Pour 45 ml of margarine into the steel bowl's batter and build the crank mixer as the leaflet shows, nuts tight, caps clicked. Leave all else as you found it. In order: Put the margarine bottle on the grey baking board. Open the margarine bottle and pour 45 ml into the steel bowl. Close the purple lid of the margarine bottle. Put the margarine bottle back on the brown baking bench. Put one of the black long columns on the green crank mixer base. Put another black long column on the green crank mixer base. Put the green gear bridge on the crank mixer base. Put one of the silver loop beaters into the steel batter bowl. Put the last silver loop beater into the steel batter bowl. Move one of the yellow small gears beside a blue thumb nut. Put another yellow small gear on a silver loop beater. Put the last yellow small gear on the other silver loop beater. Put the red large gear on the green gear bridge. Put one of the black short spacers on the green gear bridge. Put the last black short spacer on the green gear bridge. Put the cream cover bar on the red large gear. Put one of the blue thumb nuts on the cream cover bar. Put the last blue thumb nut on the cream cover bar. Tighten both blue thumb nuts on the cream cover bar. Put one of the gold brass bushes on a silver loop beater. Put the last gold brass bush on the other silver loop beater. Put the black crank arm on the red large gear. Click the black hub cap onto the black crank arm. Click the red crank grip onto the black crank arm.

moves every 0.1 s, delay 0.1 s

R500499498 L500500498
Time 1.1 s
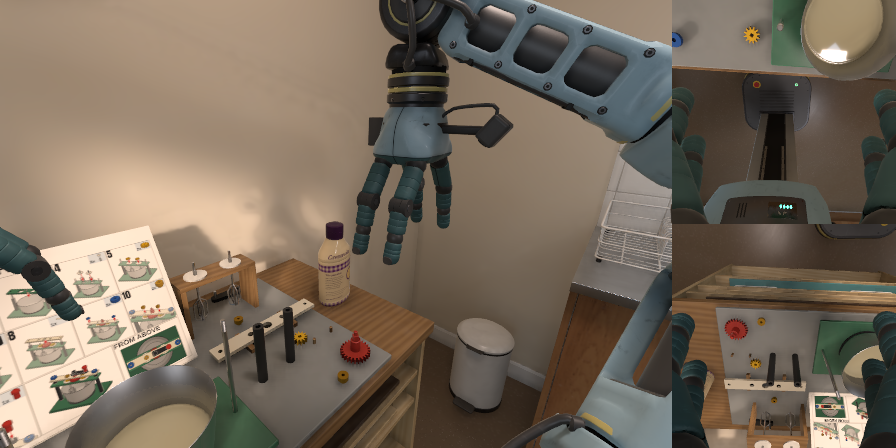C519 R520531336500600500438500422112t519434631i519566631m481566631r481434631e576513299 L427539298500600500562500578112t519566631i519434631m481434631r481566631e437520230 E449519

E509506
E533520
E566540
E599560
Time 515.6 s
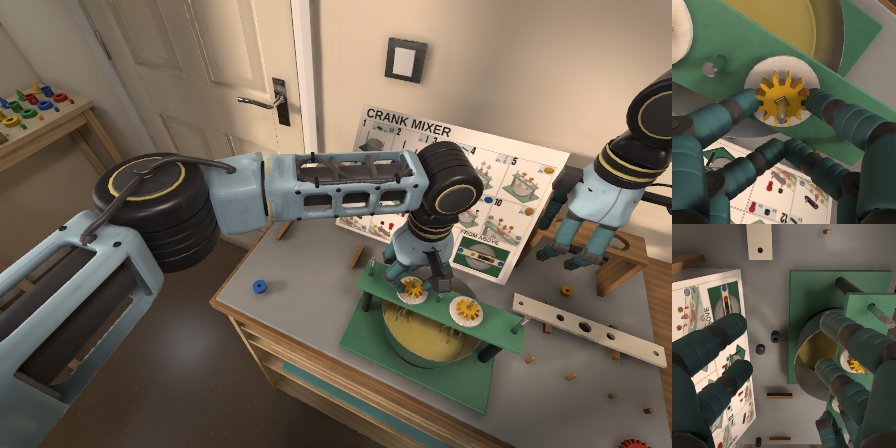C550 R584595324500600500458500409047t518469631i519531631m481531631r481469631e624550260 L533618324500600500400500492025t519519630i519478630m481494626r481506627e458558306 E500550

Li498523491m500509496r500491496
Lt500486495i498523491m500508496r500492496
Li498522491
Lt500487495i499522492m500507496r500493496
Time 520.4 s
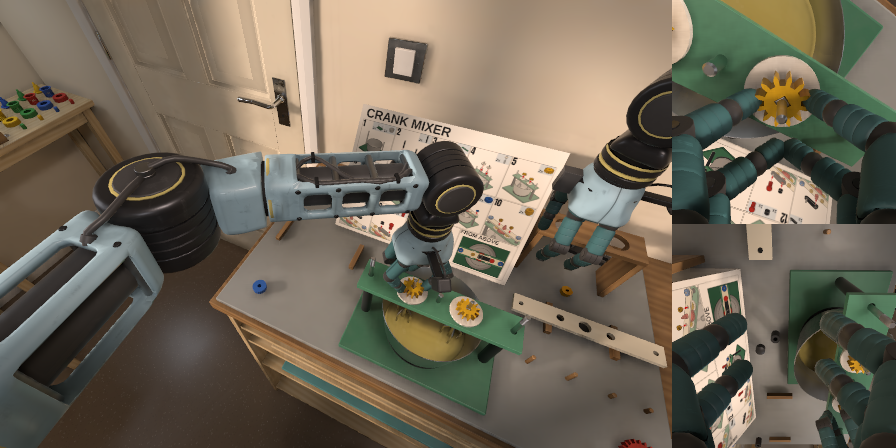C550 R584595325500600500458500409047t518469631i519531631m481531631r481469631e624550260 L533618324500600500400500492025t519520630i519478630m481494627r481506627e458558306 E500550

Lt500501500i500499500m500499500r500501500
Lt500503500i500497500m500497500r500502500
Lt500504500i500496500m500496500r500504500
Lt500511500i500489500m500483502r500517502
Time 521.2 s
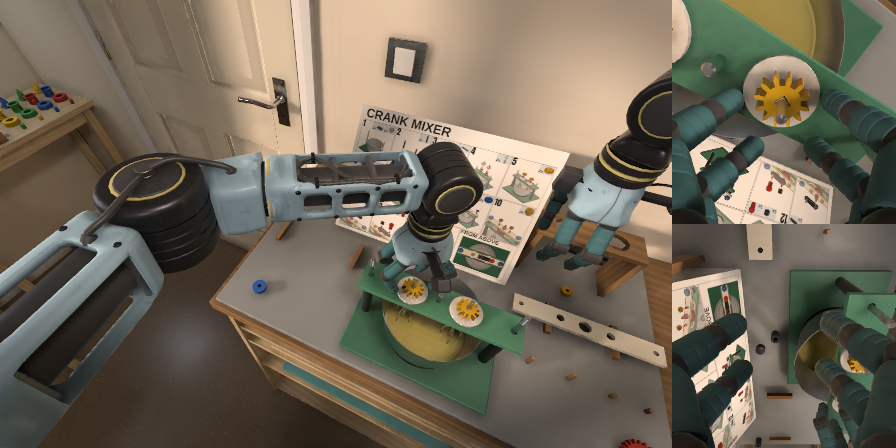C550 R584595324500600500458500409047t518469631i519531631m481531631r481469631e624550260 L533619323500600500400500492051t519532631i519465631m481473630r481527630e458558306 E500550

Li500504500
Lm500498500r500502500
hold
hold
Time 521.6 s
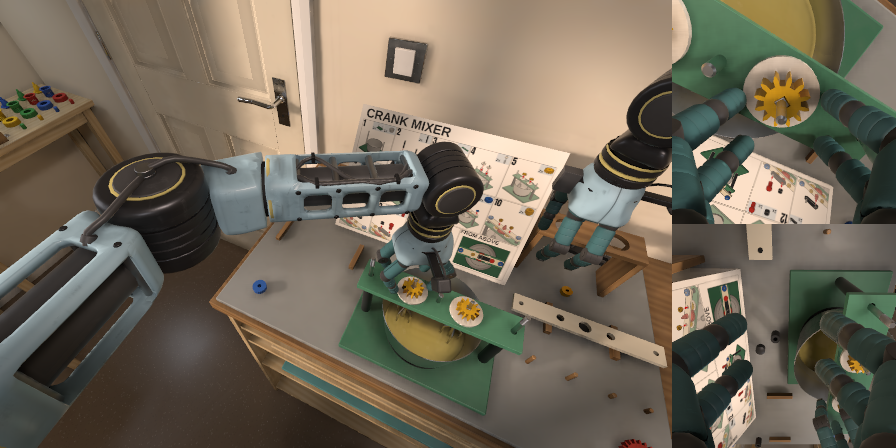C550 R584595324500600500458500409047t518469631i519531631m481531631r481469631e624550260 L533619323500600500400500492047t519531631i519468631m481470631r481530631e458558306 E500550

L499498499
L499490499
L499477499
L498464498
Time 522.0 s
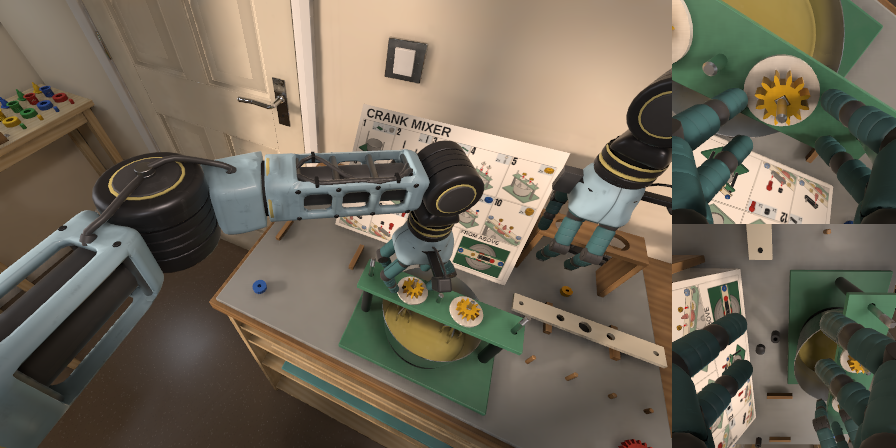C550 R584595324500600500458500409047t518469631i519531631m481531631r481469631e624550260 L533617324500600500400500492046t519531631i519469631m481469631r481531631e458557306 E500550

L498454498
L498455498e502479500
L499462499e504481499
L499475499e504487499
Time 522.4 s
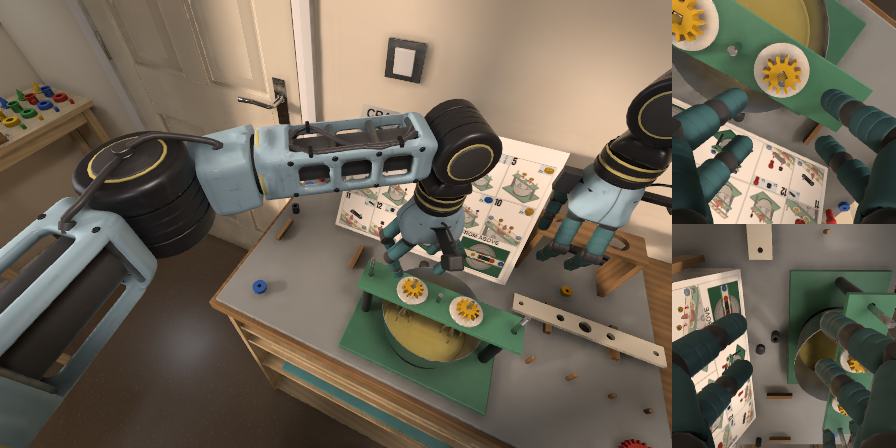C550 R584595324500600500458500409047t518469631i519531631m481531631r481469631e625549260 L533600323500600500400500492046t519531631i519469631m481469631r481531631e458550306 E500550

L499488499e503495499
Le501496499
hold
hold
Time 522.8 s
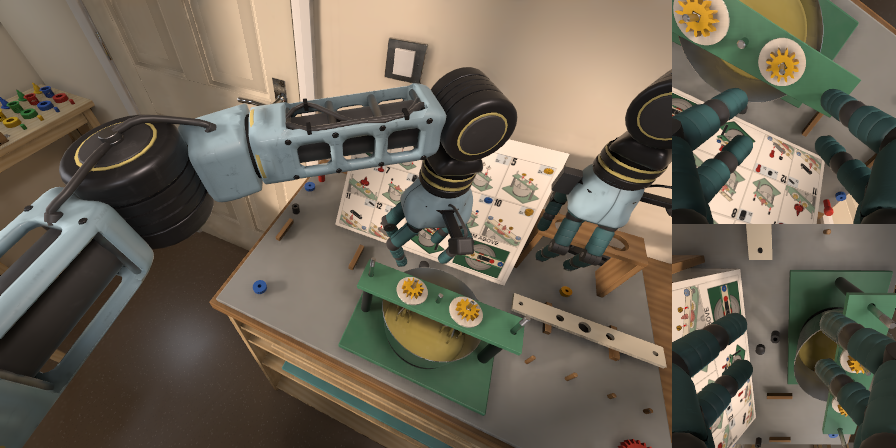C550 R584596325500600500458500409047t518469631i519531631m481531631r481469631e624550260 L533598324500600500400500493046t519531631i519469631m481469631r481531631e458548306 E500550

hold
hold
hold
hold
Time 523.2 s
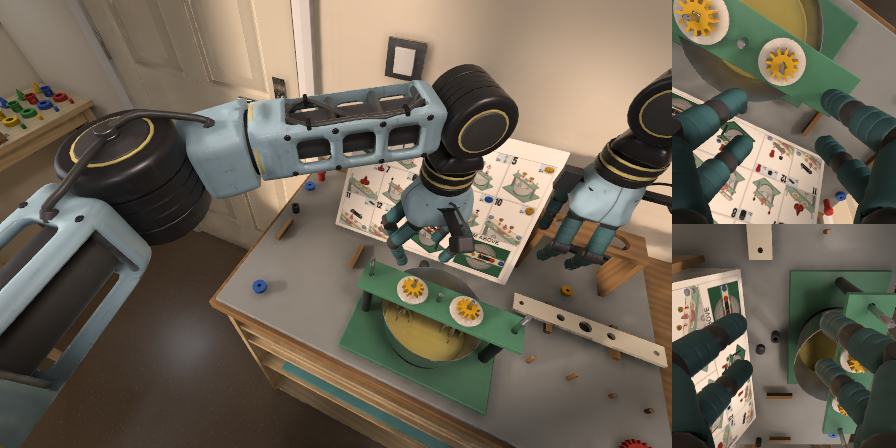C550 R584595324500600500458500409047t518469631i519531631m481531631r481469631e624550260 L533597323500600500400500492046t519531631i519469631m481469631r481531631e458547306 E500550

hold
hold
hold
B500500498
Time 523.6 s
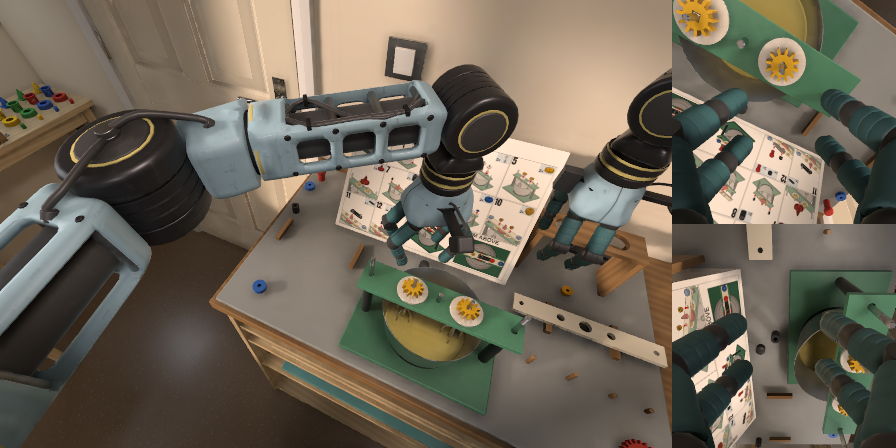C550 R584595324500600500458500409047t518469631i519531631m481531631r481469631e624550260 L533597323500600500400500492046t519531631i519469631m481469631r481531631e458547306 E500550

B501500488
B504500472
B506499456
B507499445
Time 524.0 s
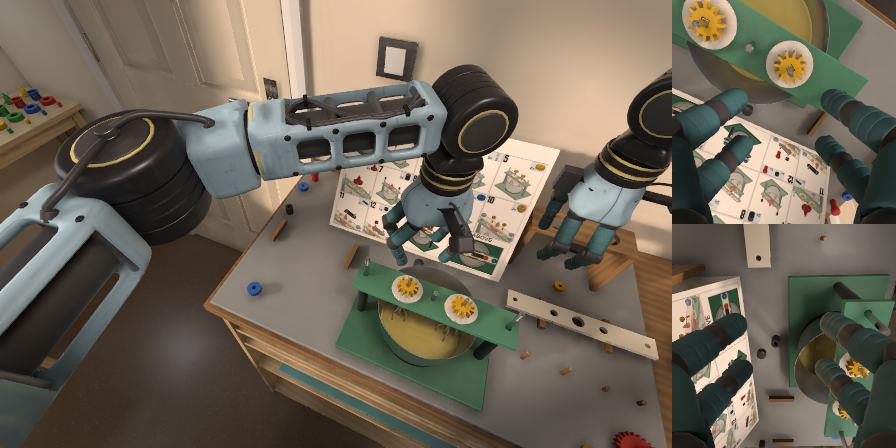C550 R587595322500600500455500411047t518469631i519531631m481531631r481469631e627550255 L536597323500600500400500496046t519531631i519469631m481469631r481531631e464547309 E500550

B507499437
B508499432
B508499432
B508499436
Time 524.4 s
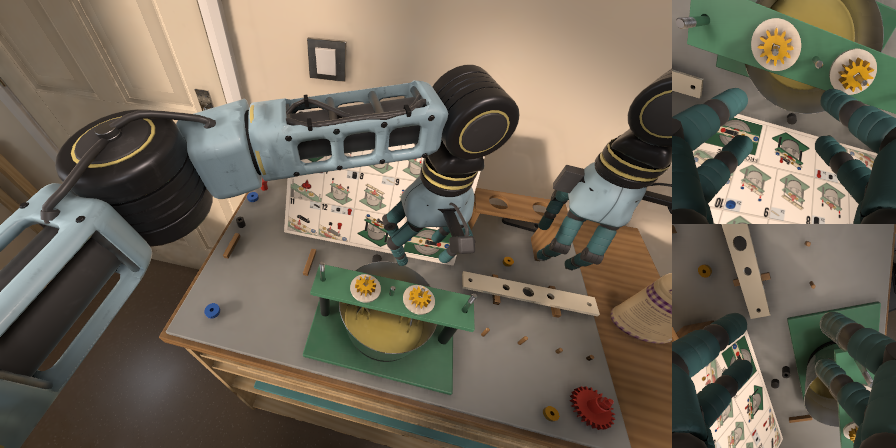C551 R589599313500600500451500413047t518469631i519531631m481531631r481469631e624553246 L538600316500600500400500501046t519531631i519469631m481469631r481531631e462551305 E500550

B507499445
B505500457
B503500472
B501500487
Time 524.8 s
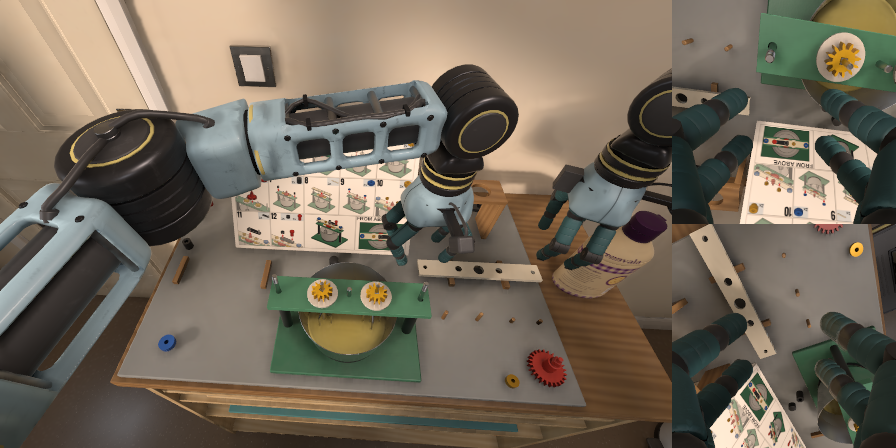C551 R585596319499600500456500410047t518469631i519531631m481531631r481469631e624550253 L534597319499600500400499494046t519531631i519469631m481469631r481531631e459548303 E500550

hold
hold
hold
hold
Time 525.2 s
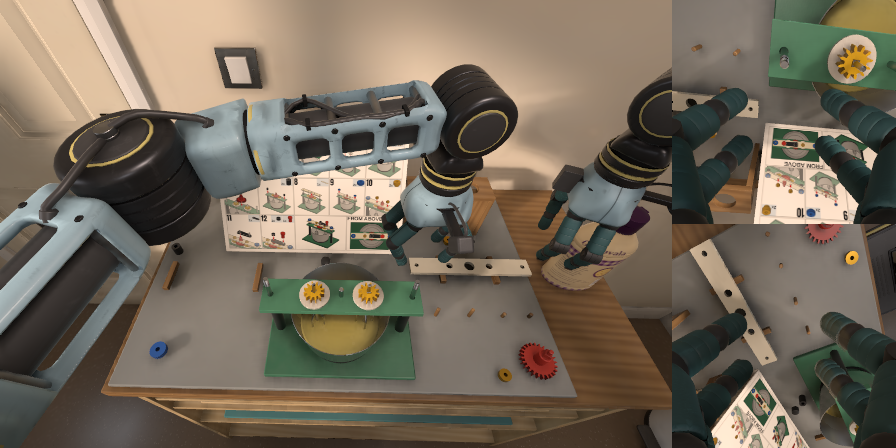C551 R582595321500600500459500409047t518469631i519531631m481531631r481469631e623550257 L531597320500600500400500492046t519531631i519469631m481469631r481531631e457548301 E500550

hold
hold
hold
hold
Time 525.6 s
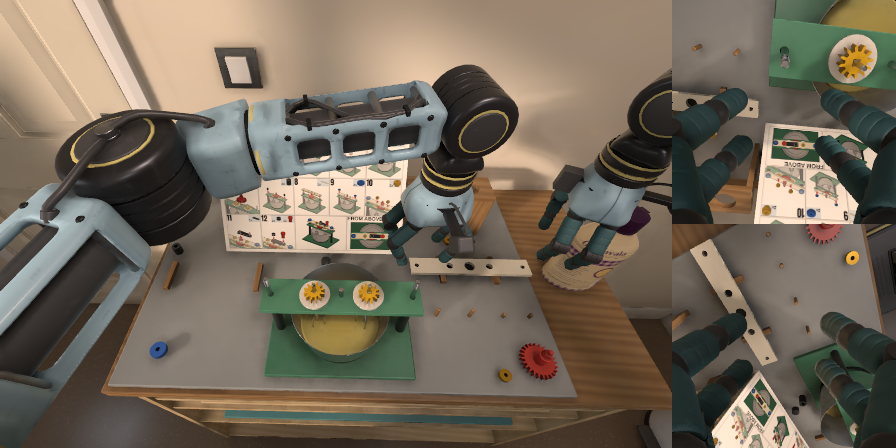C551 R582595321500600500459500409047t518469631i519531631m481531631r481469631e623550257 L531597319500600500400500492046t519531631i519469631m481469631r481531631e457548301 E500550

hold
hold
hold
hold
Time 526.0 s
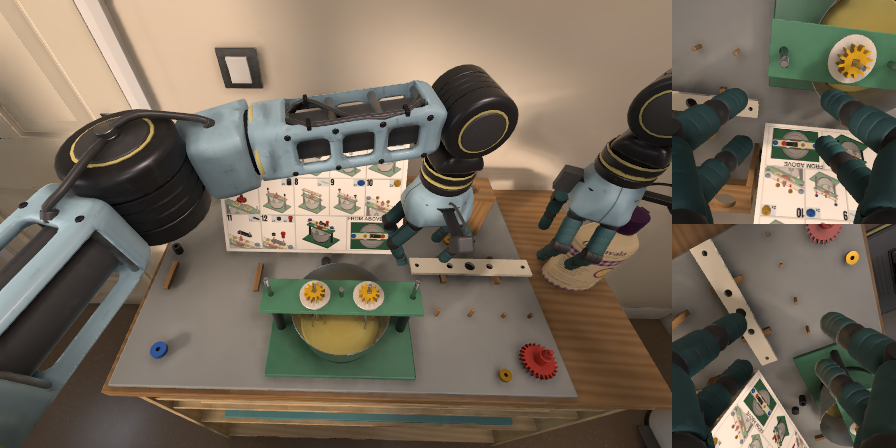C551 R582595321500600500459500409047t518469631i519531631m481531631r481469631e623550257 L531597320500600500400500492046t519531631i519469631m481469631r481531631e457548301 E500550

hold
hold
hold
R499500498t500499500i500501500m500502500r500499500 L496499499
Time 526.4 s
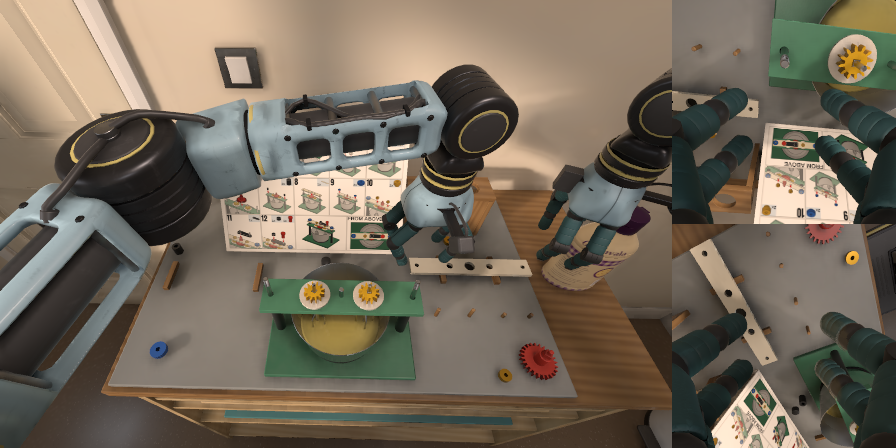C551 R582595321500600500459500409047t518469631i519531631m481531631r481469631e623550257 L531597320500600500400500492046t519531631i519469631m481469631r481531631e457548301 E500550

R500505496t500487500i500513500m500513500r500487500 L484499499
R502510493500501500500t500485500i500515500m500515500r500485500 L469499499
R503516490 L454499500
R504520488 L443498500
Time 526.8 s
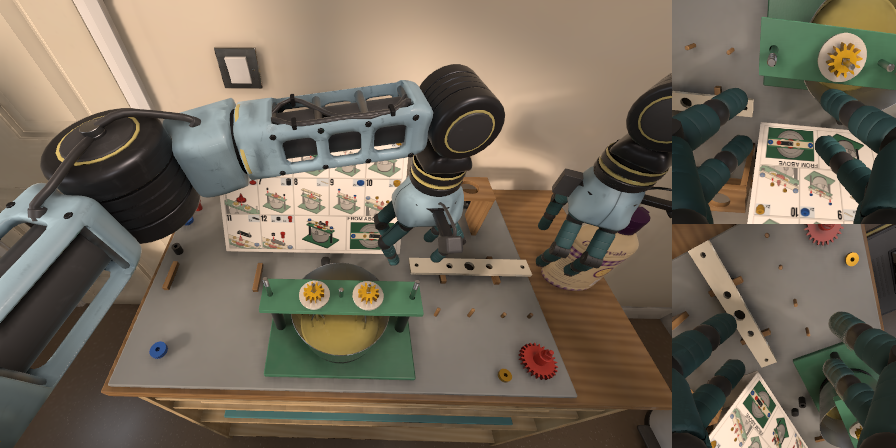C551 R583599319500600500458500409072t518455631i519544631m481543631r481456631e624551255 L522597320500600500400500492046t519531631i519469631m481469631r481531631e447548303 E500550

R504524486500501500500t500499500 L438498500e441502500
R506526485500502500500 L436498500e442501496
R507527484500502500500 L436499500e442501491
R507528484500502499500 L436499500e442501486
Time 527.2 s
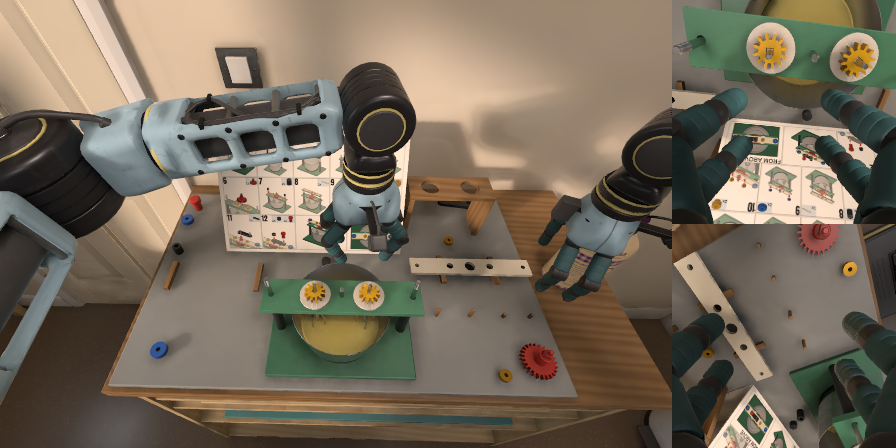C551 R586608314499600500456499410076t518454631i519546631m481546631r481454631e626552249 L501596320500600501400501492046t519531631i519469631m481469631r481531631e426549302 E500550

R507528484500502499500 L436499500e444502482
R507528485500502500500 L436498500e446502478
R506527485500502500500 L436498500e448501474
R507528484500502500500 L436499500
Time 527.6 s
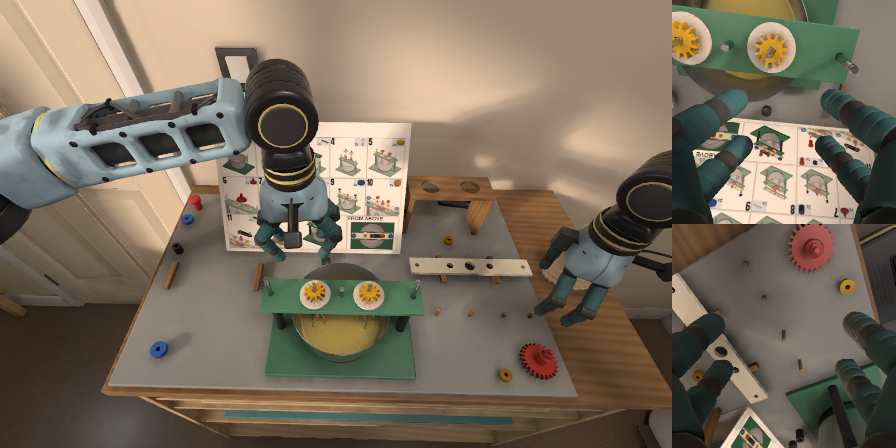C551 R588617310500600500455499411076t518454631i519546631m481546631r481454631e627553244 L481596321500600501400501492046t519531631i519469631m481469631r481531631e406549294 E500550

R507527484 L436499501
R507528484501502500500 L436499501
R506528485 L436498500
R507528485500502499500 L436498500
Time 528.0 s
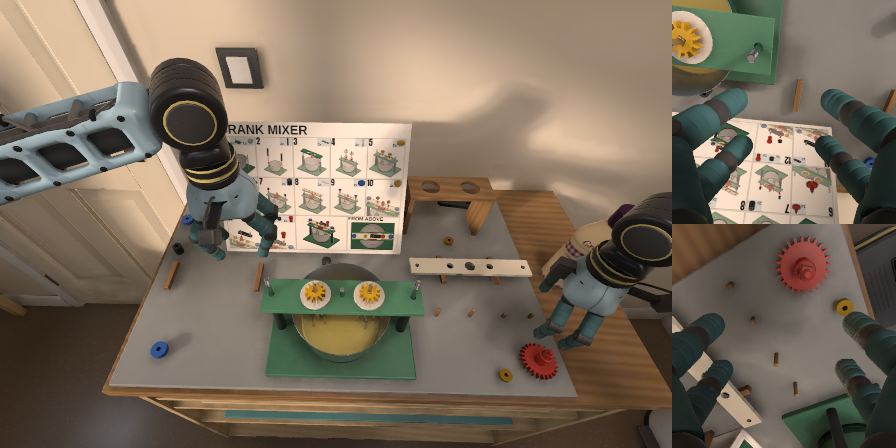C551 R591628305500600500453500412076t518454631i519546631m481546631r481454631e627554239 L459596321500600500400500492046t519531631i519469631m481469631r481531631e390551282 E500550

R507527485500502499500 L436498500
R507526485 L436499501
R506523487500502500500 L437499501
R505520488 L440499501500500500500
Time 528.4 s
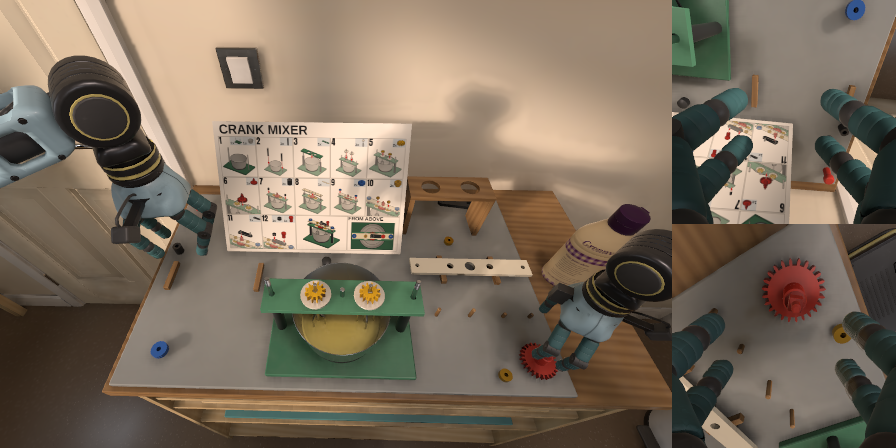C551 R594638300500600500451500413076t518454631i519546631m481546631r481454631e627554237 L436595322500600500400500492046t519531631i519469631m481469631r481531631e380552268 E500550

R504516490 L449499500
R503513492 L460499500
L476499499
R501503498 L489499499
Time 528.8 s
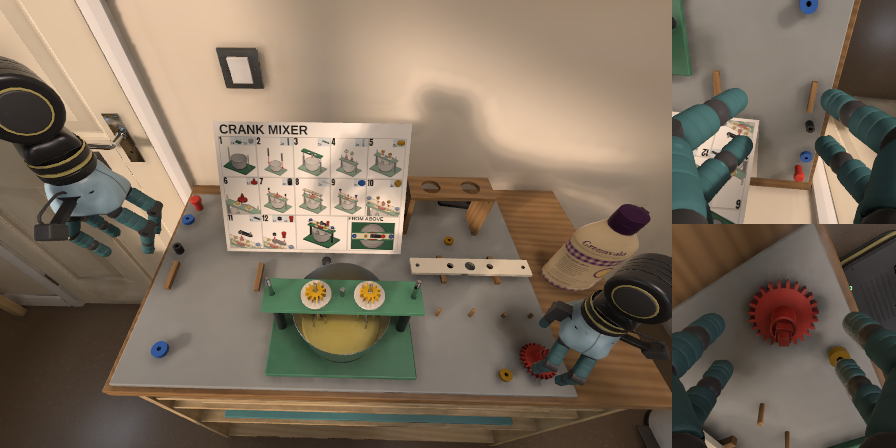C551 R595644297500600500450500414076t518454631i519546631m481546631r481454631e628554236 L419595322501600500400501492046t519531631i519469631m481469631r481531631e376552259 E500550

hold
hold
hold
hold
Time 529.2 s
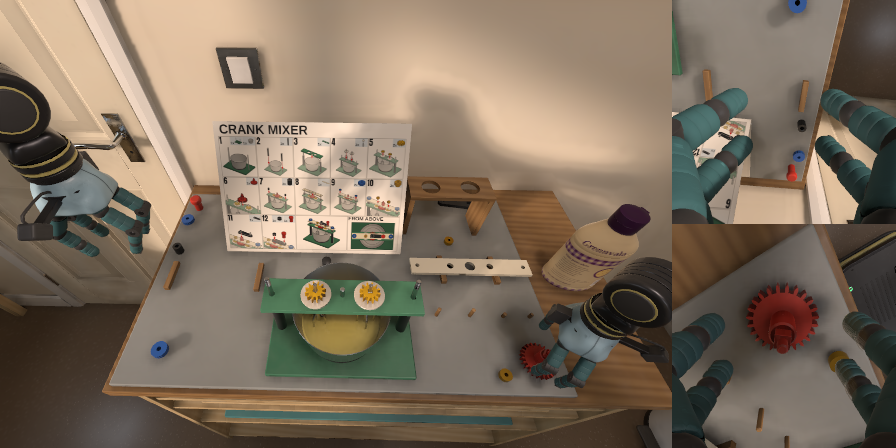C551 R596644297500600500450500414076t518454631i519546631m481546631r481454631e627554236 L418595322501600500400501492046t519531631i519469631m481469631r481531631e376552259 E500550

hold
hold
hold
hold
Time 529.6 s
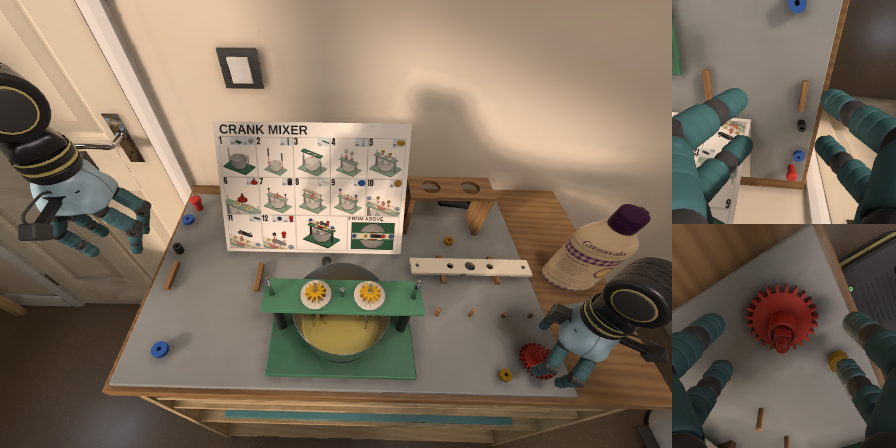C551 R596644297500600500450500414076t518454631i519546631m481546631r481454631e627554236 L418595322500600500400500492046t519531631i519469631m481469631r481531631e376552259 E500550

hold
hold
hold
hold
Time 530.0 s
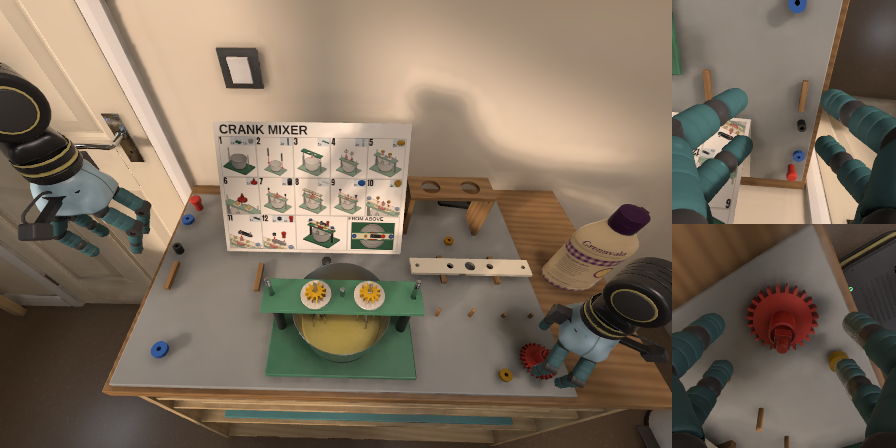C551 R595644297500600500450500414076t518454631i519546631m481546631r481454631e627554236 L418595322500600500400500492046t519531631i519469631m481469631r481531631e376552259 E500550

hold
hold
hold
hold
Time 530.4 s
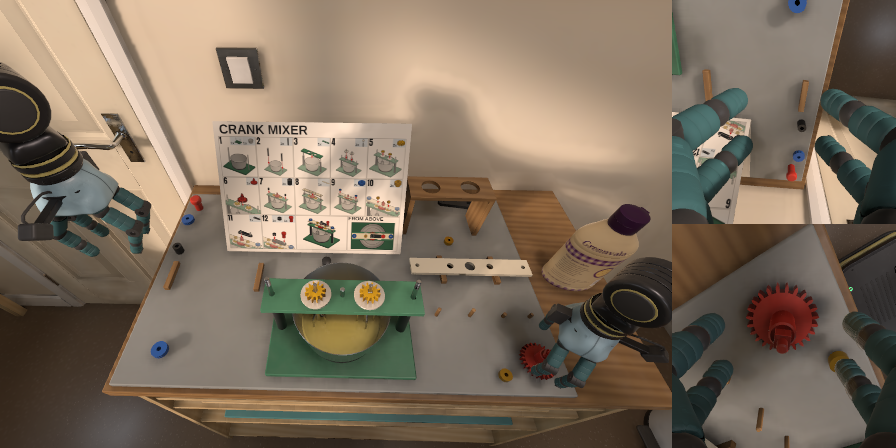C551 R595644297500600500450500414076t518454631i519546631m481546631r481454631e627554236 L418595322500600500400500492046t519531631i519469631m481469631r481531631e376552259 E500550

hold
hold
hold
hold
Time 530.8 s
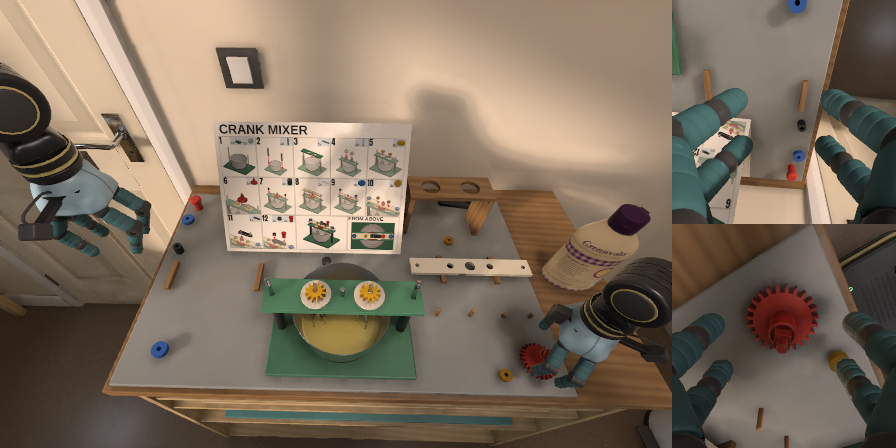C551 R595644297500600500450500414076t518454631i519546631m481546631r481454631e627554236 L418595322500600500400500492046t519531631i519469631m481469631r481531631e376552259 E500550

hold
hold
hold
hold
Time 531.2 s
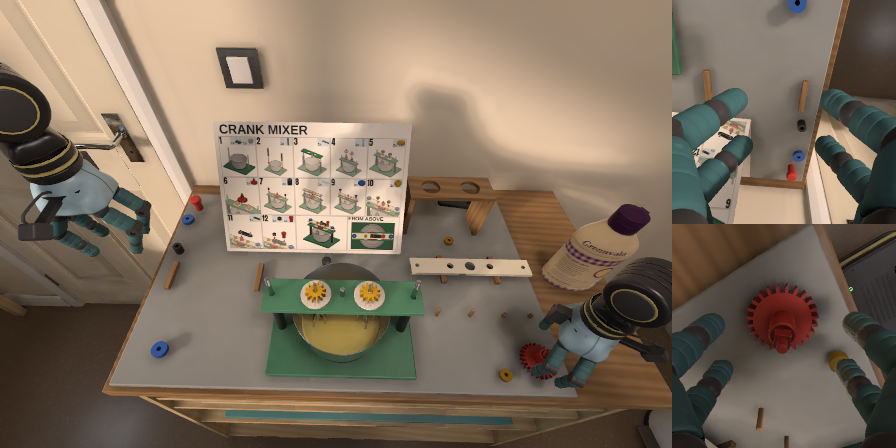C551 R595644297500600500450500414076t518454631i519546631m481546631r481454631e627554236 L418595322500600500400500492046t519531631i519469631m481469631r481531631e376552259 E500550

R500509499501501500500
R500518499
R500524499
R501524500
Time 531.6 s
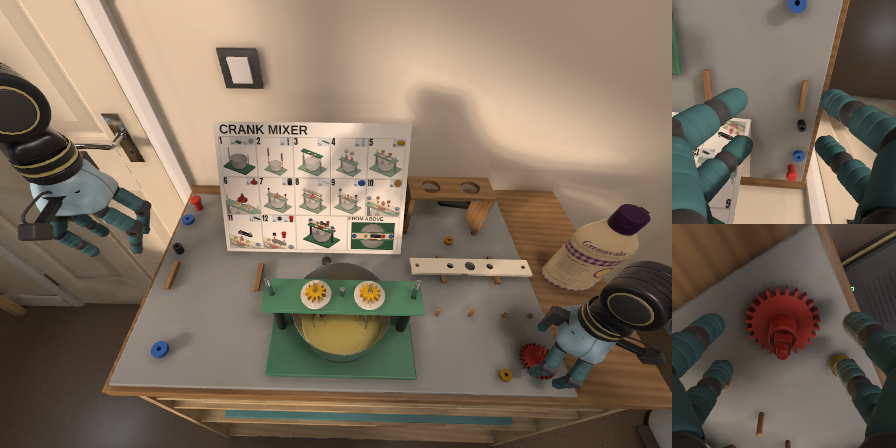C551 R596649297500600500449500414076t518454631i519546631m481546631r481454631e627556239 L418595322500600500400500492046t519531631i519469631m481469631r481531631e376552259 E500550

R500522500
R500519499
R500512499
hold
